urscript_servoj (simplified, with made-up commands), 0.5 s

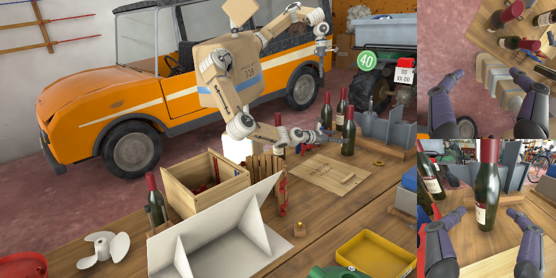R joints 37 32 -79 82 14 0 139, 511 -74 105, 69 68 -24, 71 -71 0, 76, tips 0 -47 146, 0 46 147. L joints 131 50 -123 114 -66 25 -109, 374 296 291, 6 -20 -98, 11 -97 21, 86, tips 0 52 146, 0 -51 147. Torso joints 552. Base. Camera 618 -1382 730, -47 78 -42, 88 46 -14
right: servoj([0.6406, 0.5663, -1.3787, 1.4312, 0.2397, -0.0022, 2.4310])
right: rq_move(101)
right: set_thumb([0.000, -0.047, 0.146])
right: set_index([0.000, 0.046, 0.147])
left: servoj([2.2948, 0.8697, -2.1525, 1.9845, -1.1593, 0.4379, -1.9110])
left: rq_move(81)
left: set_thumb([0.000, 0.052, 0.146])
left: set_index([0.000, -0.051, 0.147])
set_torso([0.552])
set_base([0.000, 0.000, 0.0000])

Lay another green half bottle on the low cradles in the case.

right: servoj([0.6834, 0.4093, -1.3594, 1.2171, 0.1999, 0.0478, 2.4385])
right: rq_move(134)
right: set_thumb([0.000, -0.036, 0.145])
right: set_index([0.000, 0.030, 0.145])
left: servoj([2.2956, 0.8707, -2.1522, 1.9863, -1.1595, 0.4378, -1.9104])
left: set_thumb([0.000, 0.051, 0.146])
left: set_index([0.000, -0.052, 0.146])
set_base([0.000, 0.000, 0.0004])
